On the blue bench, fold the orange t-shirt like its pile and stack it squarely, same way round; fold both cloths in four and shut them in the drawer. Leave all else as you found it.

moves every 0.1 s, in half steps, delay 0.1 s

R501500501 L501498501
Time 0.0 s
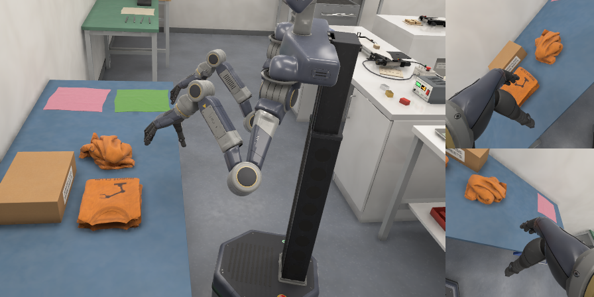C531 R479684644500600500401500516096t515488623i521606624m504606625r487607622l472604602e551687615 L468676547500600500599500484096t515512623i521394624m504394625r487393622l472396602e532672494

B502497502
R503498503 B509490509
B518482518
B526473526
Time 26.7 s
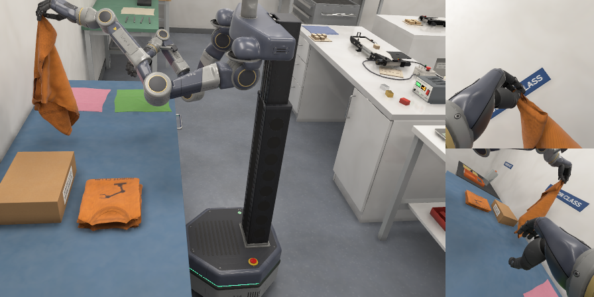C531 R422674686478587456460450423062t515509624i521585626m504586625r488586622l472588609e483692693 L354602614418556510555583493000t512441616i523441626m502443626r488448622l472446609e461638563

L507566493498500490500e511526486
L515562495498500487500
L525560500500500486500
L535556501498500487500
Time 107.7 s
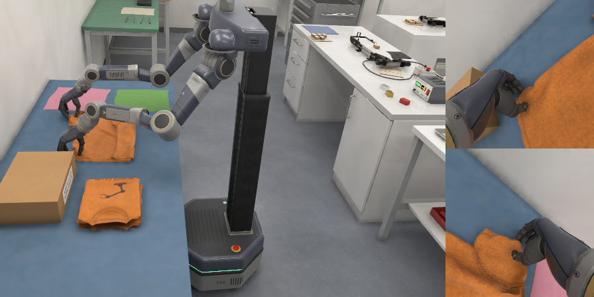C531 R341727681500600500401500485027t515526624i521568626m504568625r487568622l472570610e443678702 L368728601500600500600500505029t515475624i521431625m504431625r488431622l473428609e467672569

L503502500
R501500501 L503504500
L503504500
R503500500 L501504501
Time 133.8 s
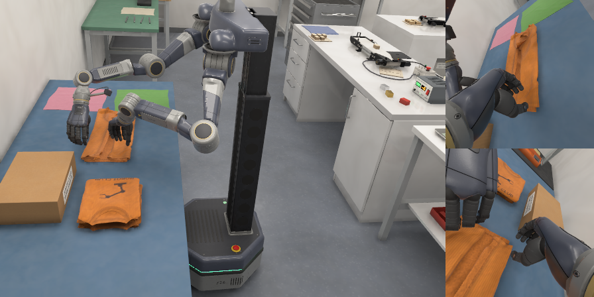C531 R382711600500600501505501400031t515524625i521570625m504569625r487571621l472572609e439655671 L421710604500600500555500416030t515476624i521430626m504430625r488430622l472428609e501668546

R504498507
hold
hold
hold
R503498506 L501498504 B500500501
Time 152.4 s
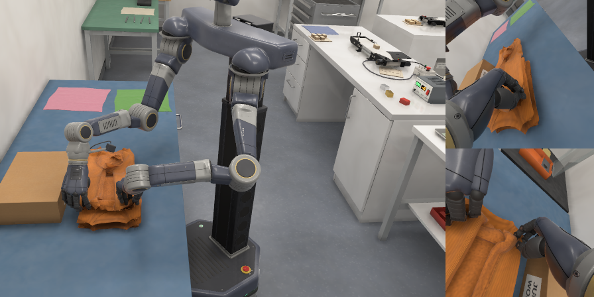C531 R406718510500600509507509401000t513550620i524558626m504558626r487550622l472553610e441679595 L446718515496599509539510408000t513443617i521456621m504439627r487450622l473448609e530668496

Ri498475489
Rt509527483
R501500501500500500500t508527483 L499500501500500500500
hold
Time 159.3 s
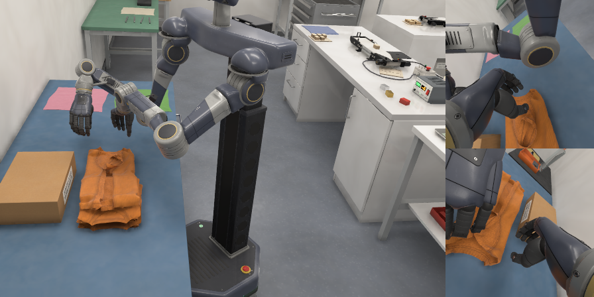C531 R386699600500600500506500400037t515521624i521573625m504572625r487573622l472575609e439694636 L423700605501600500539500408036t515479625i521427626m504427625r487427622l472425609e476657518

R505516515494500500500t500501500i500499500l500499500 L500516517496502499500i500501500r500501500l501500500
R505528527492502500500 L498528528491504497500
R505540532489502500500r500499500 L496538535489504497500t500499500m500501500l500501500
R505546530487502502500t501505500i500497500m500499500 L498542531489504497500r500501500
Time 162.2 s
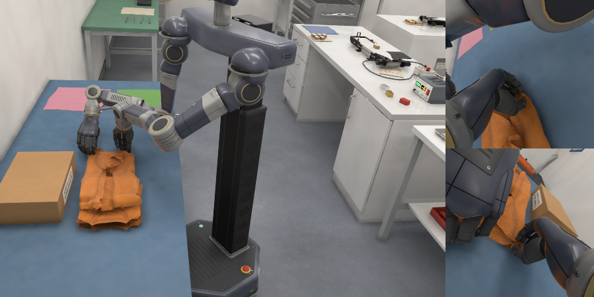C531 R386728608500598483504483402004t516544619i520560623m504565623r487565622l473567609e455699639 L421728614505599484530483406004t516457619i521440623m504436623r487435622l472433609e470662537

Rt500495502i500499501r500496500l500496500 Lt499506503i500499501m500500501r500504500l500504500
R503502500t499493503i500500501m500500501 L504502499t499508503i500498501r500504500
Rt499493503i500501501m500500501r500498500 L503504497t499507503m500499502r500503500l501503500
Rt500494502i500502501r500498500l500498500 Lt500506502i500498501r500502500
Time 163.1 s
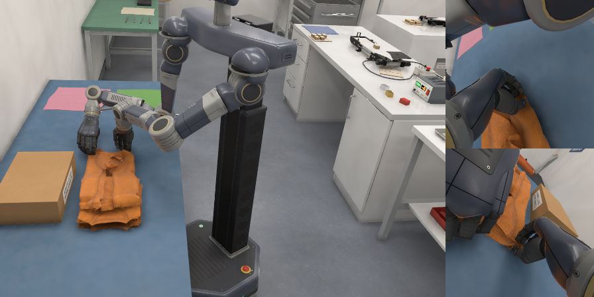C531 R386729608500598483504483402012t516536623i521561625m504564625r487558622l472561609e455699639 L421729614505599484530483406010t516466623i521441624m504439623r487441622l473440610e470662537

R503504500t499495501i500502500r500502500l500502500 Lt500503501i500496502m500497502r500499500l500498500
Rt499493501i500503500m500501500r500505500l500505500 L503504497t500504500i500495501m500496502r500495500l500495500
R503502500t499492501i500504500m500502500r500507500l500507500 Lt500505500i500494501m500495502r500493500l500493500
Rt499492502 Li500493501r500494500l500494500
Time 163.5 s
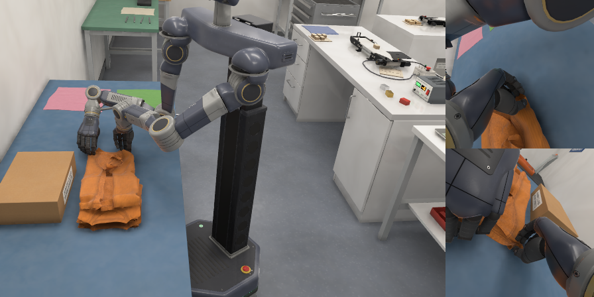C531 R386728608500598483504483402015t516535623i521564625m504564625r487563622l472565609e455699639 L421728614505599484530483406015t515469624i521440624m504439624r487438622l472436610e470662537

Rt499491502i501502501 Lt499504501m500495502
R501504501t499495502i500498501m500498500r500499500l500498500 Lt500501501m500496502r500502500l500502500
Rt500504499i500497499m500497499r500495500l500495500 Lt500492498i500500501m500499501r500506500l500506500
Rt501514495i500492497m500495498l500495500 Lt501483495i500505499m500501500
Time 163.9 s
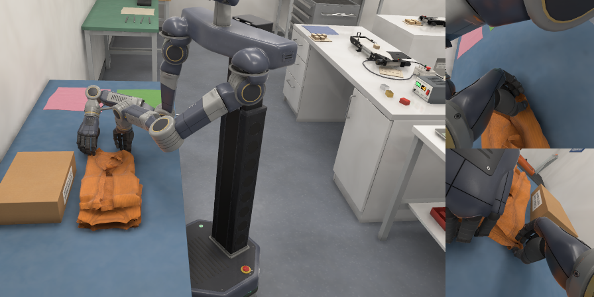C531 R386728608500598483504483402015t515534623i521564625m504564625r487564622l472565609e455699639 L421728614505599484530483406016t515470624i521438624m504438624r487437622l472435610e470662537

Rt502519493i500490497m500494498r500496500l500496500 Lt502479493i500508498m500503500
R503500500t502518493i500491497m500494498 Lt502481493i500509497m500504499r500502500
R503500500t503523489i499486495m500493498 Lt503477489i499513495m500506499r500502500l500502500
R503502500t503523488i499485494m500493498r500499500l500499500 Lt502484492i499511496m500505499r500502500
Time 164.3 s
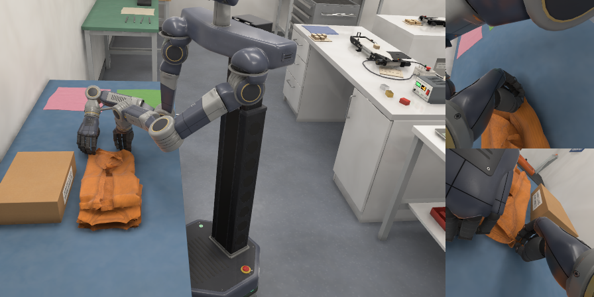C531 R386729608500598483504483402000t516545620i521561624m504559623r487560622l472561609e455699639 L421729614505598484530483406000t516450618i521444623m504444622r487441622l472439610e470662537

R503502500t503520490i499485495r500498500l500498500 L503502500t502489495i499510497r500503500l500503500
Rt503517492i499486496 L501504499t502494498i500508498m500502500r500503500l500503500
Rt502513494i499488496m501495498r500497500l500498500 Lt502499501i500506499m500500501r500503500l500503500
R501504499t502515493i500487496m501494498l500498500 Lt502498500m500501501l500503500
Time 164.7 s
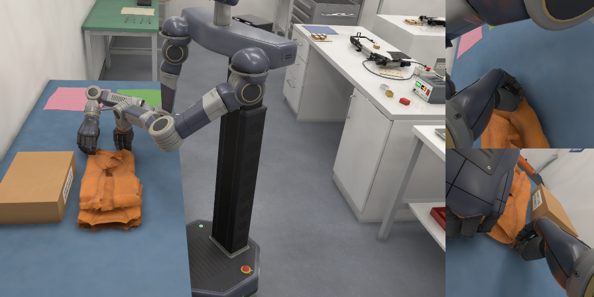C531 R386729608500598482504482402000t516546621i520561625m504559624r487558622l472559609e455699639 L421729614505599484530483406000t515450619i521444624m504445623r487445622l472443610e470662537

Rt503517492i500486495 L503506500r500502500
Rt503522489i500483494m500492497 Lt502492497i500508497m500503499r500502500l500502500
Rt504527484i499480492m500491496r500499500 Lt504481490i499514494m500506498
R503502500t504528484m500490496l500499500 Lt505475485i499518492m501507497
Rt504528483i498479491 L504504499m501507497r500501500
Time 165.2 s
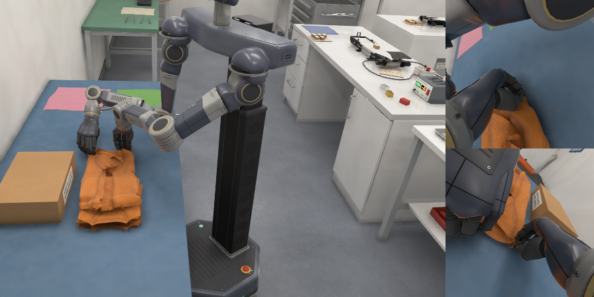C531 R386729608500598482504482402000t516546621i523560625m504558624r487555622l472558609e455699639 L421729614506599484530483406000t514449619i520445624m504447623r487447622l472445610e470662537

Rt504528483m501490496r500499500 Lt506476485i500519491r500501500l500501500
R503504500t504528483m501489495l501499500 Lm500508496
R500500500500500500500r500499500 L501500501500500500500t502508505i504502501m500502502r500506500l500506500
L503500500r500505500
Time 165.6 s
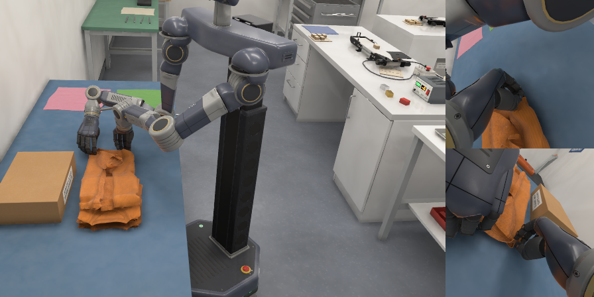C531 R386729608500598482504482402000t516548620i525560625m504558625r487555622l473557609e455699639 L421728614506599484530483406000t514449620i519444625m503447624r487449622l472447610e470662537

R503500500i495479491l500499500 Lt501506505i502504500m501503501
Rr500499500 Li500506500m500505500
Lt500500502i500506500m500505500
Rt504528483 Lt500499501i500507499
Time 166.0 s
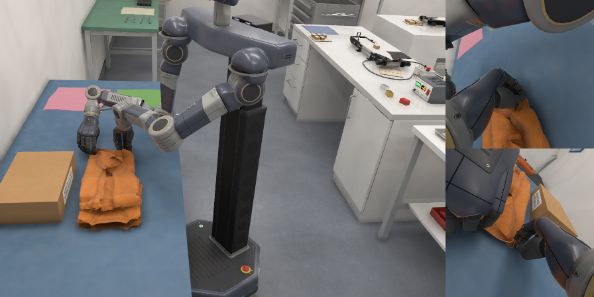C531 R386728608500598482504482402000t516548621i525559625m504558625r487554622l473556609e455699639 L421728614505599484530483406000t515455624i522446627m504451626r487453622l472451610e470662537

Lt501492497i499509497m500504498
Lt503473488i497519492m501509495
Rm500488495 L503500500t506460477i496526487m502512492
L503492500501500501500t506460476i495527486m502513492
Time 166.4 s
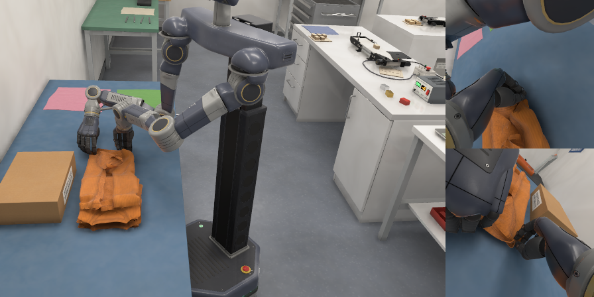C531 R386729608500598482504482402000t516548621i525559625m504558625r487553622l473556609e455699639 L421728614506599484530483406000t514450623i524449626m503452626r487453622l472451610e470662537

Rl500499500 L503482503504500501500
Ri495478491r500499500 L501470504507500501500t507468479m502511494
L501464504509498503500t507469480i496522489m502510494
Rt504528483 L503462500510498504500t505481489i497516492m501505496r500497500l500497500
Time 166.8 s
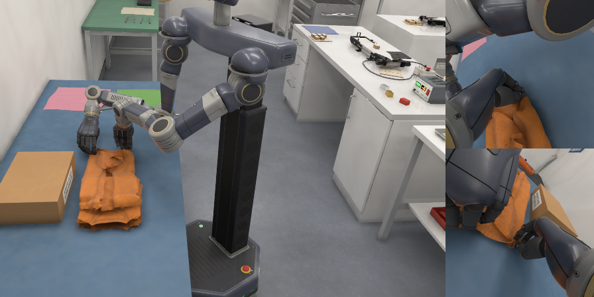C531 R386728608500598482504482402000t516548621i525559625m503557625r487553622l472555609e455699639 L421723615504599488531488406000t514445622i523450625m504454625r487453622l472451610e471662534

Rm502488495 L504464496510500504500t502499498i498506497m500499499r500496500l500496500
Rt504529482l500499500 L505466489510500504500t501520503i499491500m500487501r500490500l499486501
Rr500499500 L505468480513500504500t501514503i500498500m500495501r500496500l500495500
L505476480510500504500t500522503i501490501m499487502r500492500l500492500e515500470
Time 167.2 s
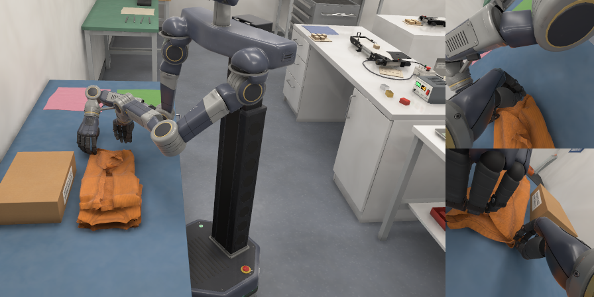C531 R386728608500598482504482402000t516548621i526558625m505557625r487552622l472554609e455699639 L422715613501600497531497405000t514446619i522447625m504451623r487445622l471442610e474663528

Ri494478490m500488494 L507484484506500503500t500530504i500482502m499484502r500487500l500489499
L504492493t499532504i501480503m498477504l501487500
Li500487501m500485501r500490500l501490500
Lt500508500i499496499r500494500l501494500
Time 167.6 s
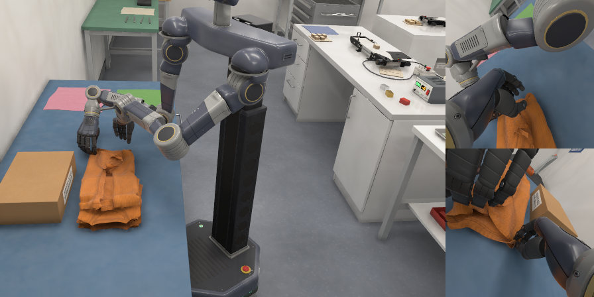C531 R386728608500598482504482402000t516548621i525559625m503557625r487552622l472554609e455699639 L422713611500600500531500405031t514476623i523429628m502431626r487433622l472430610e476662525

Lm501498499r500496500
Lt501500501
hold
Lt501499501i499501499m501500500
hold
L503502500
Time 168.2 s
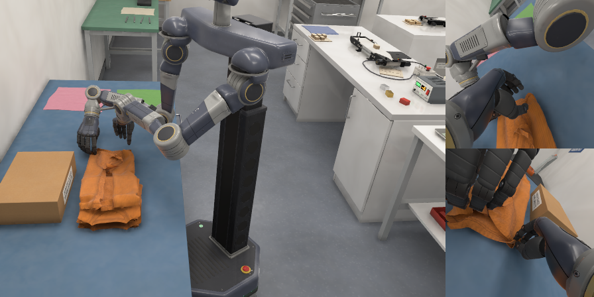C531 R386728608500598482504482402000t516548621i525559625m503557625r487552622l472554609e455699639 L422713611500600500531500405033t515477624i521429625m504429625r487429622l473427610e476662525

L501508499
L501518499501500499500
L501530499503500500500
L500538497504500501500
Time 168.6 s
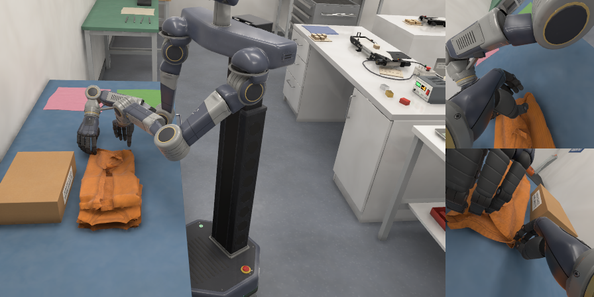C531 R386728608500598482504482402000t516548621i525559625m503557625r487552622l472554609e455699639 L422717611500600501531501405033t515477624i521430625m504429625r487429622l473427610e477665526

L500542497
L500540497503500500500
L500530500
L500520500501500501500
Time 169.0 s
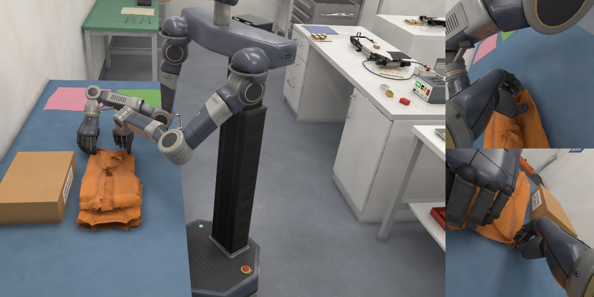C531 R386728608500598482504482402000t516548621i525559625m503557625r487552622l472554609e455699639 L421726611500600503531503405033t515477624i521430625m504429625r487429622l473427610e479669528

L503510500
hold
hold
hold
L501502499
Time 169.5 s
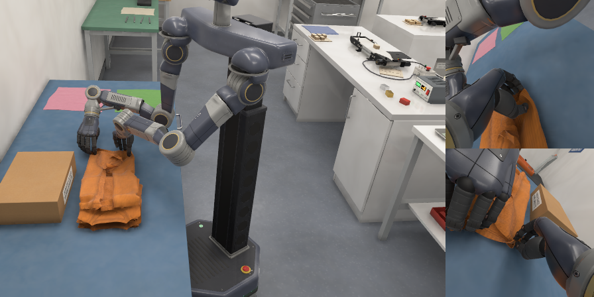C531 R386728608500598482504482402000t516548621i525559625m503557625r487552622l472554609e455699639 L421727611500600503531503405033t515477624i521429625m504429625r487429622l473427610e480670528

L501506499
L503508500
L503510500
L503512500
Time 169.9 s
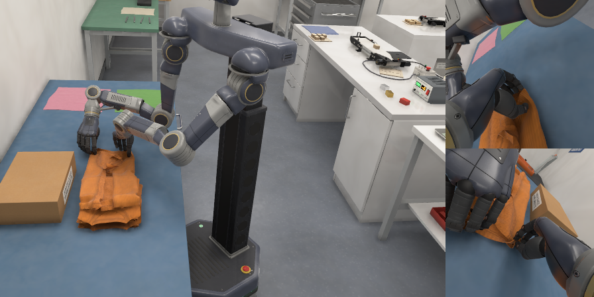C531 R386728608500598482504482402000t516548621i525559625m503557625r487552622l472554609e455699639 L421728611499600503531503405033t515477624i521429625m504429625r487429622l473427610e480670528

L503510500
hold
L503508500t500497500i500502500m500503500r500503500l500502500
Lt501486498i500506499m500504499r500505500l500505500
Lt503473492i500513497m500507498r500505500
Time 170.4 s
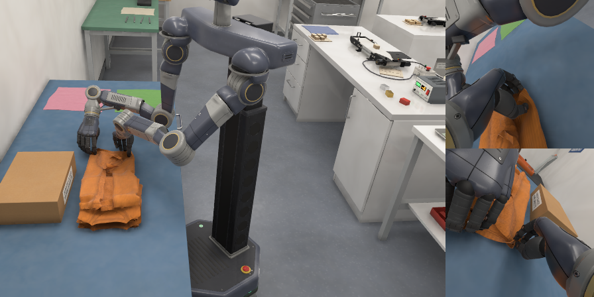C531 R386728608500598482504482402000t516548621i525559625m503557625r487552622l472554609e455699639 L421728611499600503531503405029t515475624i521431625m504431625r487431622l472429610e480670528

Lt504466487i500518495m500509497r500504500l500505500
Lt503474488i499515495m500509497r500504500l500504500
L503502500t502486494m500507498r500505500l500505500
L503504500t501492498i499510498m500504500r500505500l500504500
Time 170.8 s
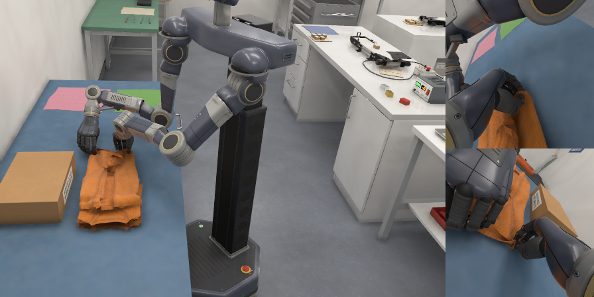C531 R386728608500598482504482402000t516548621i525559625m503557625r487552622l472554609e455699639 L421729611500600503531503405001t516455618i520439623m504439623r487437622l472435610e480670528

L503506500t501497500i500507499m500502501l500504500
L503508500t500501502i500506500r500503500l500503500
Lt500503502i500504500r500503500l500503500
Lt500504502i500503500m500501501
Lt499505502i500501500m500500501r500500499l500500499
L503508497t499510503i500499500m500498501r500499500
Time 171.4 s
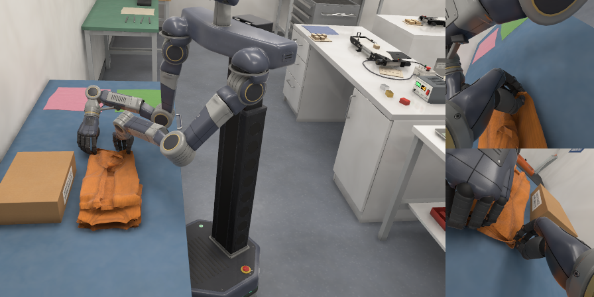C531 R386728608500598482504482402000t516548621i525559625m503557625r487552622l472554609e455699639 L421729611499600504531504405003t516459621i521440625m504441624r487442622l472440609e480671528

Lt500500501i500503499m500499500r500502500l500502500
Lt501491498i500508498m500502499
Lt502485494i500511496m500505498r500502500
L504508499t502480491i500514495m500506498r500501500
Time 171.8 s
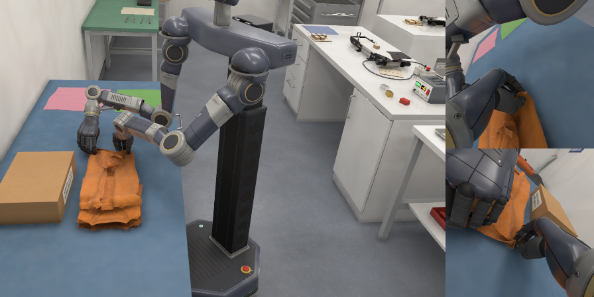C531 R386728608500598482504482402000t516548621i525559625m503557625r487552622l472554609e455699639 L421729611499600504531504405002t516458621i521440625m504441624r487444622l472442609e480671528

Lt504473486i499519492m500509497r500501500
Lt504472485i499520492
Lt504471484i498521491m501509496r500501500l500501500
Lt504471483i498522491m501509496r500502500l500502500
L506506500t504471483i498523490m501510496
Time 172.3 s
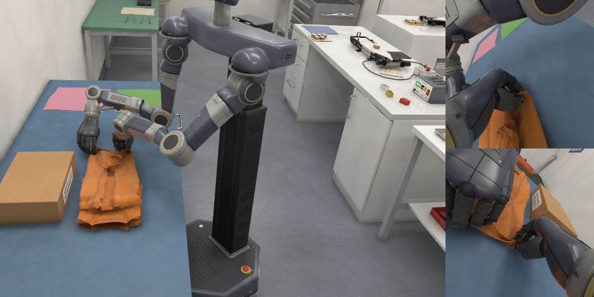C531 R386728608500598482504482402000t516548621i525559625m503557625r487552622l472554609e455699639 L421729611499600504531504405000t514456621i517439625m504442624r487445622l472443609e480671528

hold
Lt505471483i500524490r500501500l500501500
Li491519492m501511495r500502500l500502500
L504506499i493519492
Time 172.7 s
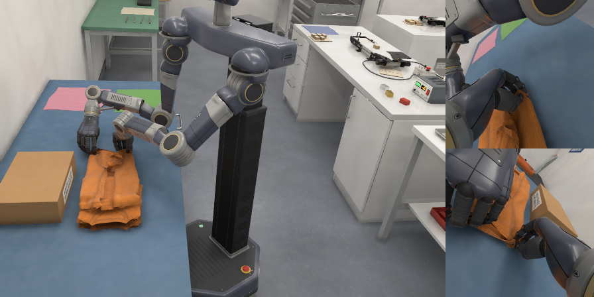C531 R386728608500598482504482402000t516548621i525559625m503557625r487552622l472554609e455699639 L421728611499600504531504405000t510451619i520442625m503440625r487447622l472445609e480671528

Lt510475485i500523490
Lm501514494
hold
Lt511474485
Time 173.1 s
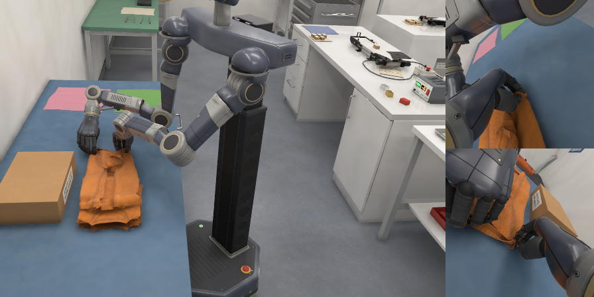C531 R386728608500598482504482402000t516548621i525559625m503557625r487552622l472554609e455699639 L421728611499600504531504405000t509451619i521444625m503441626r487448622l472446609e480671528

Lr500501500l501501500
R503498500 L503506497
R501490499503500500500 L504496499496500499500
R503478497506500500500 L504482499491500497500
R504460493508500500500 L506464500487500496500i499522490
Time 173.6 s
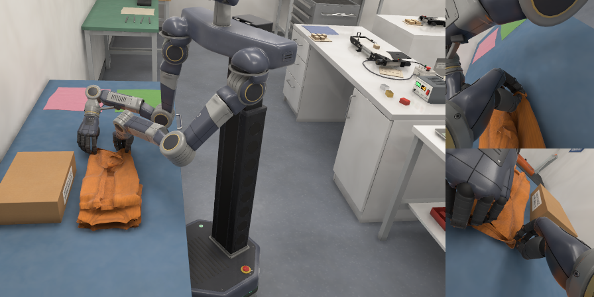C531 R386727608500599483504483401000t516548621i525558625m503557625r487552622l472554609e454699639 L422728611500600502531502405000t509451619i521444625m503440626r487449622l473447609e479669528

R507448490511500500500t505529482 L508450497487500496500
R507442487511500500500 L510442493489502497500
R508438483510500501500 L510438490m502514493
R511438480507500501500 L510438484t511473484l500501500e494472477
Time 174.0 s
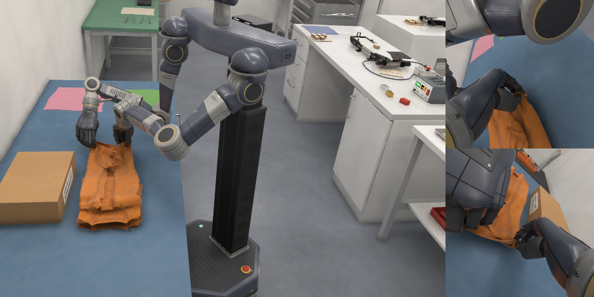C531 R387716606500600491503491400000t516548621i525558625m503557625r487552622l472554609e450698638 L423716610502600493530493405000t508451619i520444625m502441626r487449622l473447609e475663527

R514440477506500500500 L512440479503500500500e501476470
R515440473504500499500 L515442473504500501500e509484467
R515442470504500499500 L518442470504500501500i500523489e514486466
R516444469504500501500 L518442467504500501500m502515493r500501500e514484466
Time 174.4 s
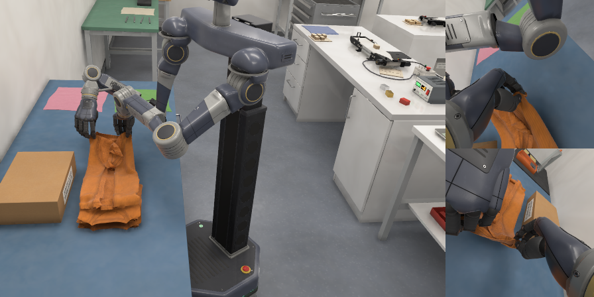C531 R389702601500600496503496400000t516549621i525558625m503557625r487552622l472554609e444696636 L425703604501600495530495405000t508451619i520444625m503441626r487449622l473448609e477658519

R516444466504500501500e465488499 L516446466504500501500
R518446464506500500500e458484512 L518448464504500501500
R518450464504500499500e456482516 L516450463506500500500
R519452463504500499500e455480512 L518452461
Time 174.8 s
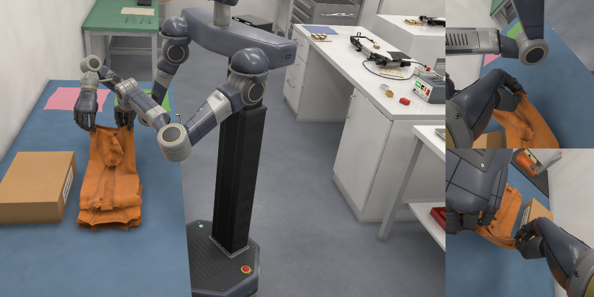C531 R393690593500600500503500400000t516549621i525558625m503557625r487552622l472554609e436693638 L428691597500600499531499405000t509451619i521444625m504441626r487450622l473448609e481656511

R519454460506500500500e453476505 L519454460504500501500
R520454459504500501500e455474498 L520454459504500501500
R522456454504500501500e456472491 L522456454504500501500
R523458453506500500500e454470484 L523458453504500501500
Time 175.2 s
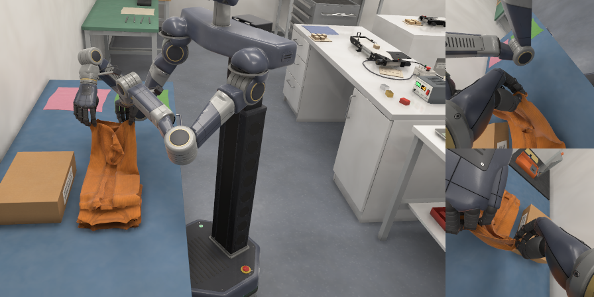C531 R397680584500600504503504400000t516549621i525558625m503557625r487552622l472554609e426687637 L432681588499600503531503405000t509451619i521444625m504441626r487450622l473448609e487654504

R523460450e454466481 L523460450506500500500
R522462449503500500500e453462485 L522462449506500500500
R520464447506500500500e449452490 L520464450504500501500
R519466449506500500500e448446491 L519468449506502503500
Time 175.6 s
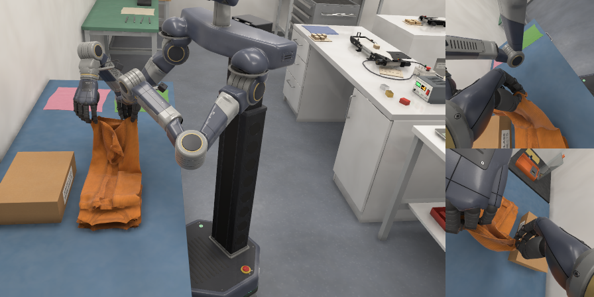C531 R401672573500600508504508400000t516549621i525558625m503557625r487552622l472554609e415678634 L437672576498600507531507405000t509451619i521444625m504441626r487450622l473448609e495653498

R517468447506500500500e450442488 L517470447507502501500
R516470446507500501500e453438482 L516470446507500501500
R516472446507500501500e457436478 L516472446507500501500
R516476449506500500500e464440477 L516476449506500500500
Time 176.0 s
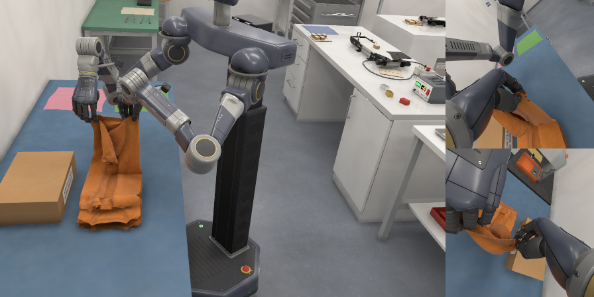C531 R404665561499599514504514401000t516549621i525558625m503557625r487552622l472554609e404664630 L440665565496599512530513406000t509451619i521444625m504441626r487450622l473448609e504654494

R515478456503500500500e474448478 L512480456504500501500
R508484469503500500500e484462482 L509486467503500503500
R505490480e490474487 L508492480
L504496493501500499500
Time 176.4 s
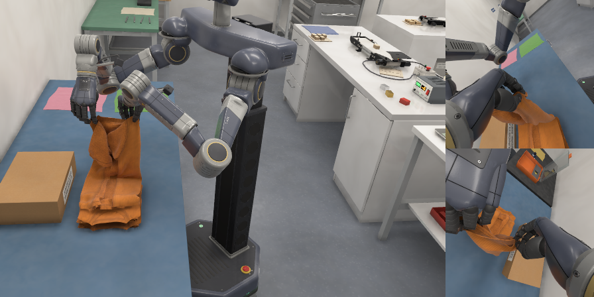C531 R406661552499598518504518402000t516549621i525558625m503557625r487552622l472554609e400655626 L442662556495599516530517406000t509451619i521444625m504441626r487450622l473448609e508654492

hold
hold
hold
hold
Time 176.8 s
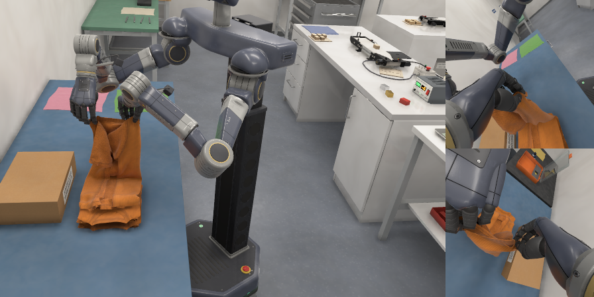C531 R407661551499598517504517402000t516549621i525558625m503557625r487552622l472554609e400655626 L442661555495599516530517406000t509451619i521444625m504441626r487450622l473448609e508654492

hold
R501500501
hold
hold
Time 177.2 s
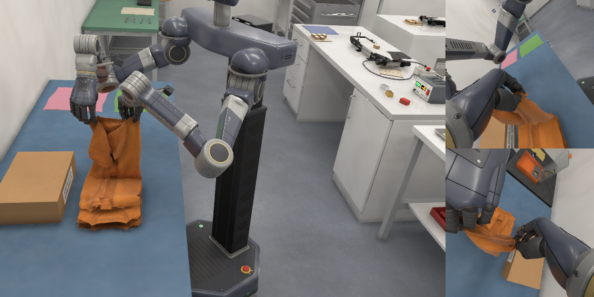C531 R407661551499599517504517402000t516549621i525558625m503557625r487552622l472554609e400655626 L442661555495599516530517406000t509451619i521444625m504441626r487450622l473448609e508654492

hold
hold
hold
hold
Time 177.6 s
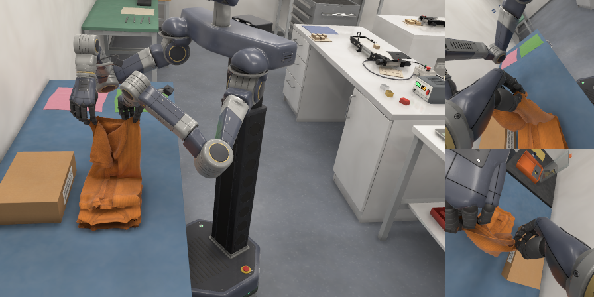C531 R406661551499598517504517402000t516549621i525558625m503557625r487552622l472554609e400655626 L442661555495599516530517406000t509451619i521444625m504441626r487450622l473448609e508654492

hold
hold
hold
hold
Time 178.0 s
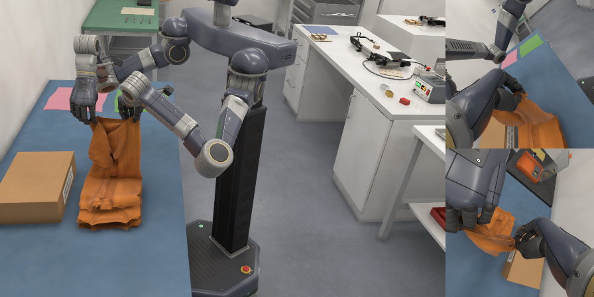C531 R406661551499598517504517402000t516549621i525558625m503557625r487552622l472554609e400655626 L442661555495599516530517406000t509451619i521444625m504441626r487450622l473448609e508654492

hold
hold
hold
hold
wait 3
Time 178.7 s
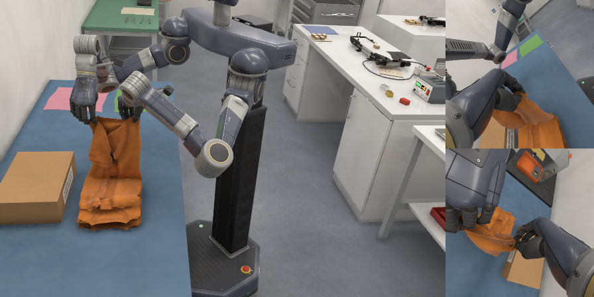C531 R406661551499598517504517402000t516549621i525558625m503557625r487552622l472554609e400655626 L442661555495599516530517406000t509451619i521444625m504441626r487450622l473448609e508654492

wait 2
R503500503
R503500506 L501498504 B501501500
R502498507 L502498507 B502502500
R502498510 L502500510 B503503500
